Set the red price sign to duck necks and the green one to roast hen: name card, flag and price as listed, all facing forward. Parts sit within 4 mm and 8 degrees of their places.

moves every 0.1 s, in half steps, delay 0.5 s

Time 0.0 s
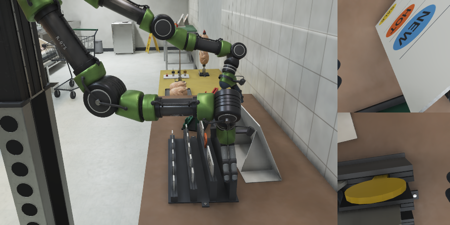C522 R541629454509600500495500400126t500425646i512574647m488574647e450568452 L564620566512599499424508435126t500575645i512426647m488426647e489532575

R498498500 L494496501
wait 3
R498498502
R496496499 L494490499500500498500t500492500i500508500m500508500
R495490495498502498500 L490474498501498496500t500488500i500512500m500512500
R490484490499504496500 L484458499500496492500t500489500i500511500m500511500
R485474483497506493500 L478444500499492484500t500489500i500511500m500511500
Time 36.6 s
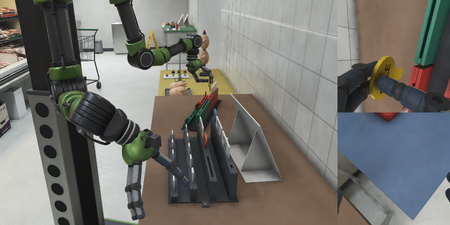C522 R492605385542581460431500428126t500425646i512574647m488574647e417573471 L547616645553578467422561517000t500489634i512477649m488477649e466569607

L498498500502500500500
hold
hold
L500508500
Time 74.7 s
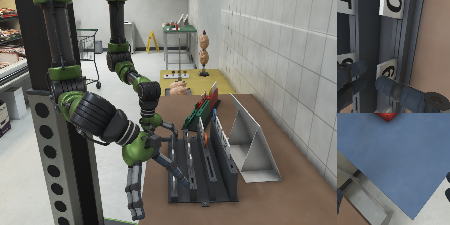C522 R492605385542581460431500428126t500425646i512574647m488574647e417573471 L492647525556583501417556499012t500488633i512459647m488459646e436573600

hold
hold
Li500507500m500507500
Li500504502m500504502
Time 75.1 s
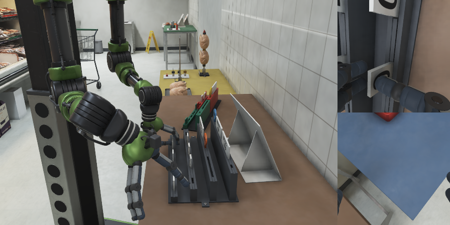C522 R491605385542581460431500428126t500425646i512574647m488574647e417573471 L493649526556583500417556499012t500488633i512459647m488459646e436573599

Li500504502m500504502
Li500504502m500504502
Li500505501m500505501
Li500506501m500506501
Li500507500m500506500
Li500507500m500507500
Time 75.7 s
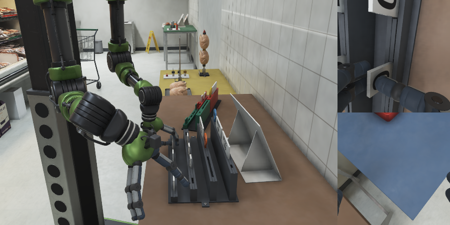C522 R492606385542581460431500428126t500425646i512574647m488574647e417573471 L493649525556583500417556499008t500488633i512463648m488463648e436573599

Li500507500m500507500
Li500507500m500507500
Li500507499m500507499
Li500508499m500507500
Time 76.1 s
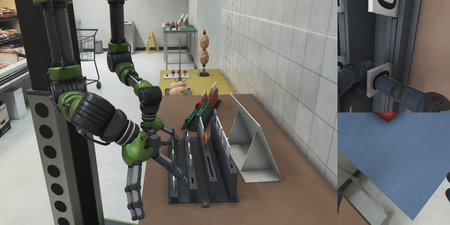C522 R491605385542581460431500428126t500425646i512574647m488574647e417573471 L493649525556583500417556499002t500488633i512469649m488469649e436573599

Li500508498m500507499
Lt500500501
L498490502t500499501
L498470502t500498500
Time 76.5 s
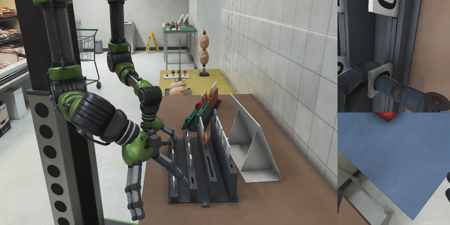C522 R492605385542581460431500428126t500425646i512574647m488574647e417573471 L493649525556583500417556499000t500488633i512476649m488475649e436573599

L502450509t500497499
L508432522500502498500
L519426548
L532428579500504498500
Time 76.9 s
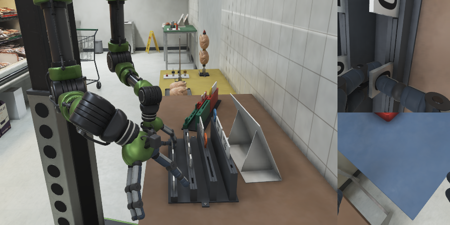C522 R491605385542581460431500428126t500425646i512574647m488574647e417573471 L493649526556583500417556499000t500489634i512477649m488477649e436573599

L543440608500506498500
L550454625499508496500
L550466636501508496500
L551474640501508496500
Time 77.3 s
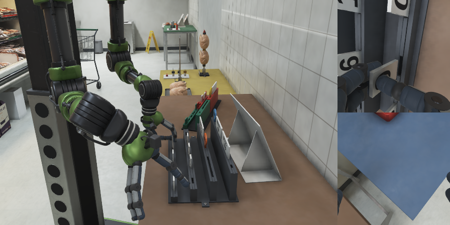C522 R491606385542581460431500428126t500425646i512574647m488574647e417573471 L494640528556583500417556500000t500489634i512477649m488477650e434572602

L549480641500510498500
L547486641500510498500
L546490643502510498500
L546492643502510498500
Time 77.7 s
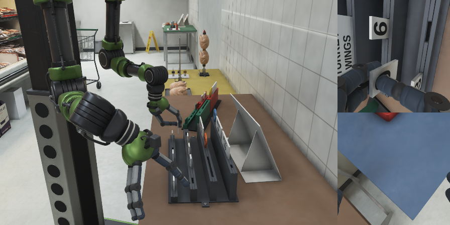C522 R491605385542581460431500428126t500425646i512574647m488574647e417573471 L502632546557582497418557503000t500489634i512477649m488477650e422570606

L544494645502510498500
L542496646502512498500
L541498648502512498500
L541498648502512500500
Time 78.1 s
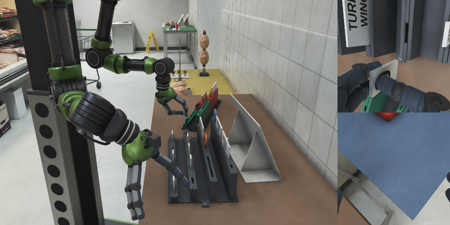C522 R491605385542581460431500428126t500425646i512574647m488574647e417573471 L509629568557582494418557507000t500489634i512477649m488477650e411568598

L539498650502512500500
L539498650502510500500
L537500649502510500500
L539502650502510500500
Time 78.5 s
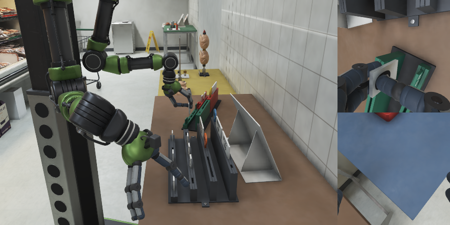C522 R491605385542581460431500428126t500425646i512574647m488574647e417573471 L516628590557582490419558513000t500489634i512477649m488477650e413569584

L539504650502510500500
L537506647502510500500
L537508647502508502500
L538514645502508502500
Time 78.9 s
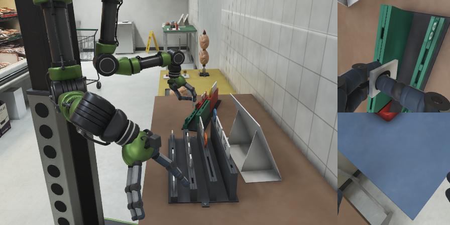C522 R492605385542581460431500428126t500425646i512574647m488574647e417573471 L522628613556582486420558518000t500489634i512477649m488477650e427572580

L537524641502508502500
L536538633
L530550611504506503500
L520560579
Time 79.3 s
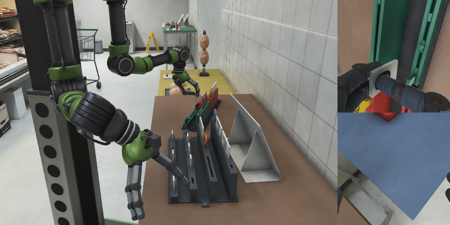C522 R492605385542581460431500428126t500425646i512574647m488574647e417573471 L528629636555582483421558523000t500489634i512477649m488477650e444574588

L512554547
L504536521
L500516508
hold
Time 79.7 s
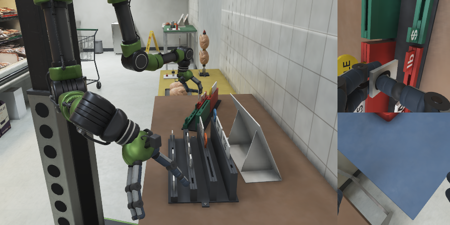C522 R492605385542581460431500428126t500425646i512574647m488574647e417573471 L534635657553582481422557526000t500489634i512477649m488477650e457572602

hold
hold
hold
hold
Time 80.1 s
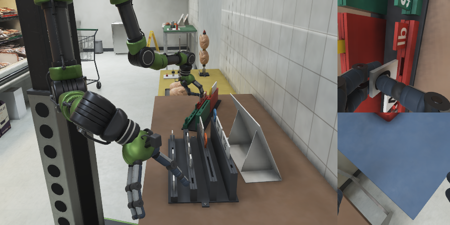C522 R492605385542581460431500428126t500425646i512574647m488574647e417573471 L536642663553583481422556527000t500489634i512477649m488477650e462570607

L498506500502500502500
L498512500506500503500
L498520500
L498524500
L496528497
L498528500
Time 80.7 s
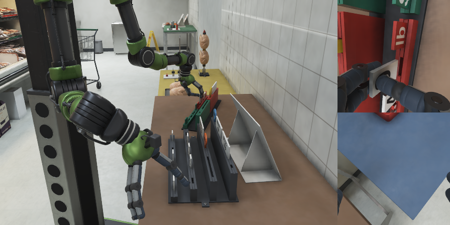C522 R492605385542581460431500428126t500425646i512574647m488574647e417573471 L536642663553583482421556527000t500489634i512477649m488477650e462570607

L498520500
hold
hold
L498500500
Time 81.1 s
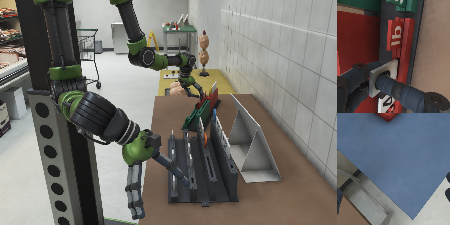C522 R492605385542581460431500428126t500425646i512574647m488574647e417573471 L536645663551584484421554529000t500489634i512477649m488477650e462570607

hold
hold
hold
hold
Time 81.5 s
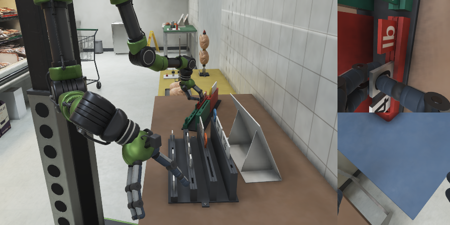C522 R492605385542581460431500428126t500425646i512574647m488574647e417573471 L536648663551584484421554529000t500489634i512477649m488477650e463569608

L498500500
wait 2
Lt500499498i500492501m500492501
Lt500499497i500491501m500491501
Lt500499496i500490501m500490501
L498498500t500500499i500494499m500494499
Lt500501501i500496498m500496498
Lt500501502i500496498m500496498
hold
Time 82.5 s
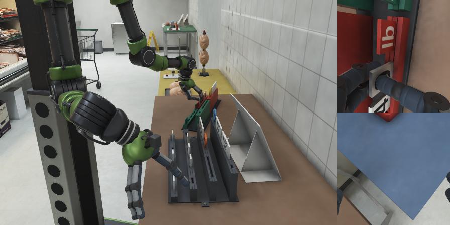C522 R492605385542581460431500428126t500425646i512574647m488574647e417573471 L536649663551584484421554529000t500488633i512473650m488473650e463569608

Lt500500501i500496498m500496498
Li500496498m500496498
Li500496499m500496499
Lm500497499
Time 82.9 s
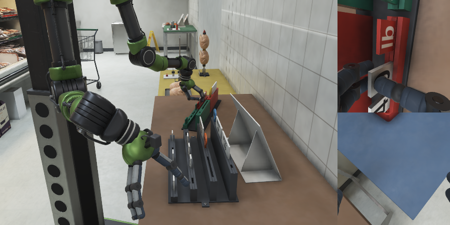C522 R492605385542581460431500428126t500425646i512574647m488574647e417573471 L536649663551584484421554529005t500488632i512466649m488466649e463569608

hold
hold
L494480501
L492458500
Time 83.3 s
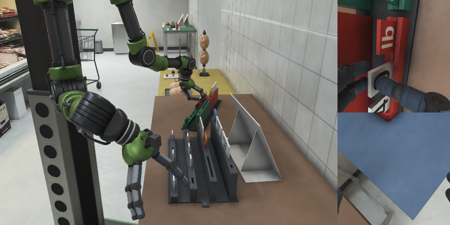C522 R492605385542581460431500428126t500425646i512574647m488574647e417573471 L536649663551584484421554529010t500488633i512461647m488461647e463569608

L487436492
L488422477
L484422442498498498500
L485428406498496498500
L482442377498494498500
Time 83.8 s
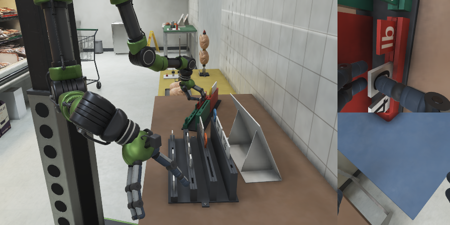C522 R492605385542581460431500428126t500425646i512574647m488574647e417573471 L535647663551584484421554529012t500488633i512460647m488459646e462570607

L483454361498494498500
L485462355498494498500
L487468353499494496500
L489472353497492495500
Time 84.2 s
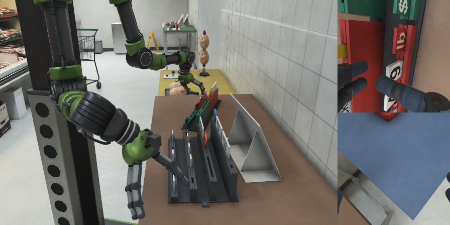C522 R492605385542581460431500428126t500425646i512574647m488574647e417573471 L534636659552584484421554528012t500488633i512460647m488459646e456572601

L493472354497490495500
L497472355496488497500
L501470354496488497500
L505470354496488497500
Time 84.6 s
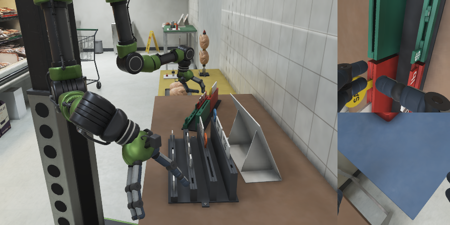C522 R492605385542581460431500428126t500425646i512574647m488574647e417573471 L532629637553584486420555525012t500488633i512459647m488459646e445574589

L509470355496486497500
L513468356496486497500
L515470354496484497500
L517470355496486497500
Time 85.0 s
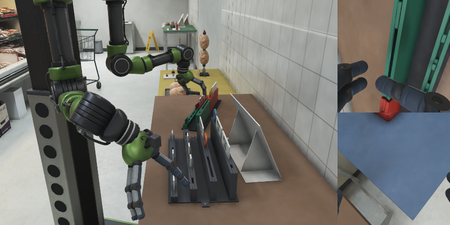C522 R491605385542581460431500428126t500425646i512574647m488574647e417573471 L532624614555583489420556520012t500488633i512459647m488459646e434574584

L519474353496486499500
L517478353496488499500
L516482352496490499500
L514488350498492500500
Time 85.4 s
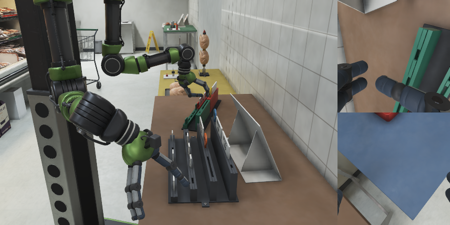C522 R491605385542581460431500428126t500425646i512574647m488574647e417573471 L533619591557582493419558513012t500488633i512459647m488459646e430573587

L512490350498492502500
L508496349498492502500
L506498350498494502500
L503502352498494502500
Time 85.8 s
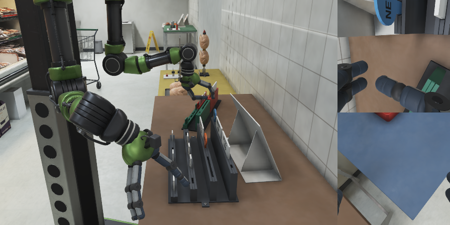C522 R492605385542581460431500428126t500425646i512574647m488574647e417573471 L537615568558581497419558506012t500488633i512459647m488459646e437574589

L502506358497496504500
L500512380
L499516406499498504500
L497514442
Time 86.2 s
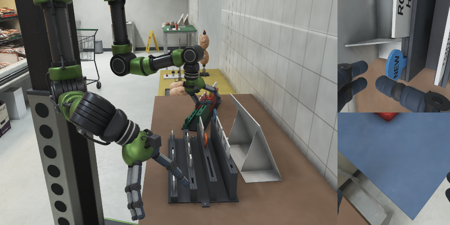C522 R492605385542581460431500428126t500425646i512574647m488574647e417573471 L539614544558581499419558502012t500488633i512459647m488459646e448574584

L498508469
hold
hold
hold
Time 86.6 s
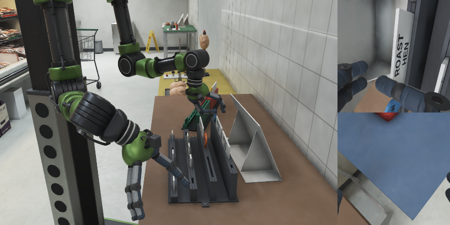C522 R492606385542582460431500428126t500425646i512574647m488574647e417573471 L540616522557582501418557500012t500488633i512459647m488459646e457572575

hold
hold
hold
L499498504
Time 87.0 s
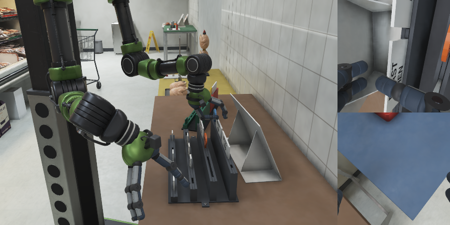C522 R491606385542581460431500428126t500425646i512574647m488574647e417573471 L540617516556583501417556500012t500488633i512459647m488459646e459571573

L499498506
hold
hold
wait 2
L498514502
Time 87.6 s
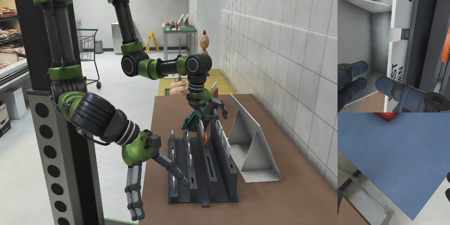C522 R491606385542581460431500428126t500425646i512574647m488574647e417573471 L540617517556583501417556500012t500488633i512459647m488459646e459571573

L498528502
L498542502
L500546502
L502542502
L506534503
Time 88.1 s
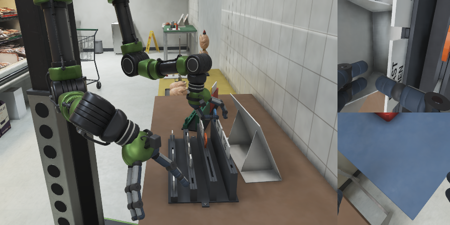C522 R491605385542581460431500428126t500425646i512574647m488574647e417573471 L540617517556583501417556499012t500488633i512459647m488459646e459572573

L506522503
hold
hold
L498500502
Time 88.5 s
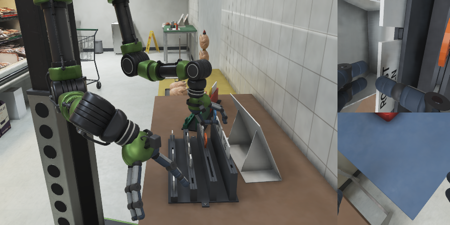C522 R491605385542581460431500428126t500425646i512574647m488574647e417573471 L540624517556583501417556500012t500488633i512459647m488459646e458572573

hold
L498498502
hold
Li500508500m500508500
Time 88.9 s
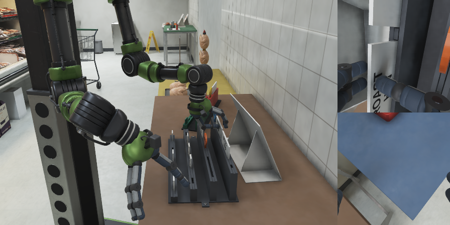C522 R492606385542581460431500428126t500425646i512574647m488574647e417573471 L541627517556583501417556499012t500488633i512459647m488459646e459572573

Li500505502m500504502
Lm500504502
Li500504502m500504502
Li500505501m500505501
Li500506500m500506501
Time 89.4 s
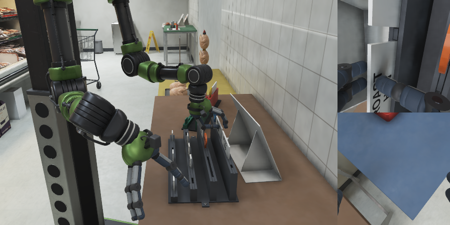C522 R491605385542581460431500428126t500425646i512574647m488574647e417573471 L541627517556583501417556500012t500488633i512460647m488459646e459572573

Li500507500m500506500
Li500507500m500506500
Li500507500m500507500
Li500507500m500506500
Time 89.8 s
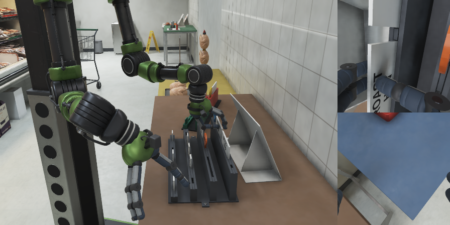C522 R491606385542581460431500428126t500425646i512574647m488574647e417573471 L541627517556583501417556500006t500488633i512466649m488465649e459572573

Li500507499m500507500
Li500508499m500507499
Lt500499500m500507499
hold
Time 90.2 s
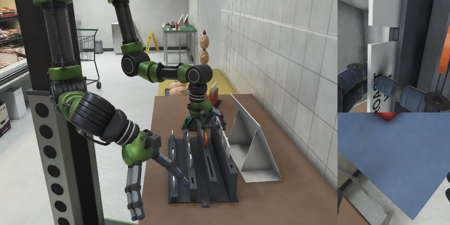C522 R491606385542581460431500428126t500425646i512574647m488574647e417573471 L541627517556583501417556500000t500488633i512473649m488472649e459572573

Lt500498499
L498492502t500497498
L498474502t500496498
L493458505498498500500
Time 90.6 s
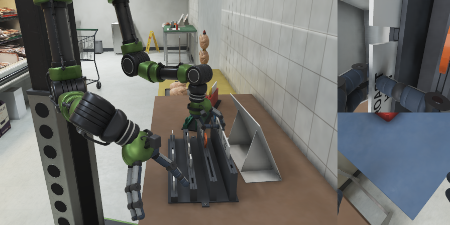C522 R491605385542581460431500428126t500425646i512574647m488574647e417573471 L541627517556583501417556499000t500489633i512477649m488476649e459571573

L486450510496498499500
L467450524494498499500
L447452545
L438456572496502497500
L440462601499508496500
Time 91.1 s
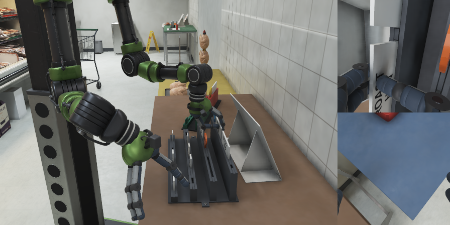C522 R492606385542581460431500428126t500425646i512574647m488574647e417573471 L541625517556583501417556500000t500489634i512477650m488477650e459572573

L457472622501512496500
L478480636503516496500
L498490642503516496500
L512496643505518497500
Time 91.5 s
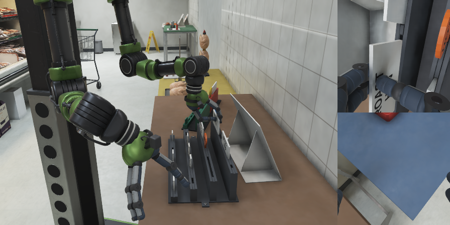C522 R492606385542582460431500428126t500425646i512574647m488574647e417573471 L535617520556583499417556497000t500489634i512477650m488477650e452573579

L520502642507518497500
L524504641507518497500
L526508641507516497500
L528510644507514497500
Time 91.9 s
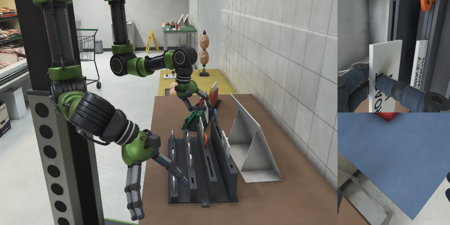C522 R491605385542581460431500428126t500425646i512574647m488574647e417573471 L529613539558581495419558503000t500489634i512477650m488477650e440574589

L526512643507514497500
L524514643506514499500
L520516642506514499500
L516518643506512501500
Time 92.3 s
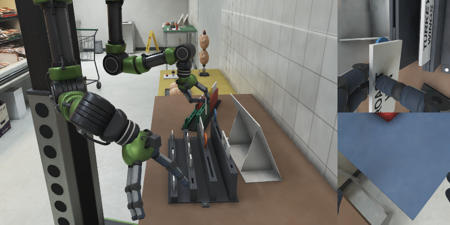C522 R492605385542581460431500428126t500425646i512574647m488574647e417573471 L532613561558581491420559512000t500489634i512477650m488477650e433573590

L510522642506512501500
L504528641506510501500
L497536624506510503500
L494544599506506503500
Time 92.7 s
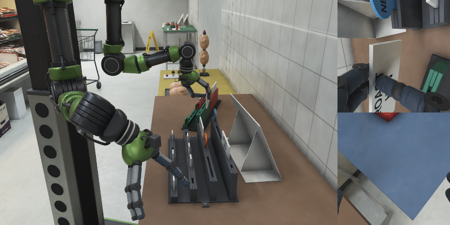C522 R491605385542581460431500428126t500425646i512574647m488574647e417573471 L536615583558581488422559520000t500489634i512477650m488477650e433573587

L492542564
L493528535
L497514516
L497504506502500500500
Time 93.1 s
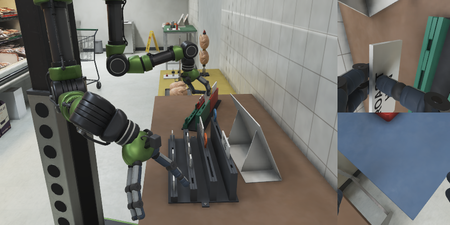C522 R492605385542581460431500428126t500425646i512574647m488574647e417573471 L537619605556581486423558527000t500489634i512477650m488477650e438574586

hold
hold
hold
hold
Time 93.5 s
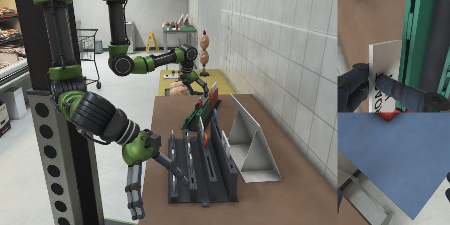C522 R492605385542581460431500428126t500425646i512574647m488574647e417573471 L537625615555582486423557530000t500489634i512477650m488477650e439574586

hold
hold
hold
L498504500502500500500
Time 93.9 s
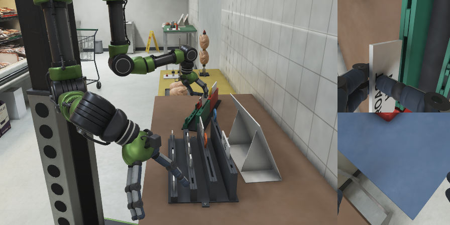C522 R492605385542581460431500428126t500425646i512574647m488574647e417573471 L536625615555583486423556530000t500489634i512477650m488477650e439574586

L496510499504500501500
L496516499
L496518499504500501500
L498516502
L498512500
hold
L496502497
L497500495
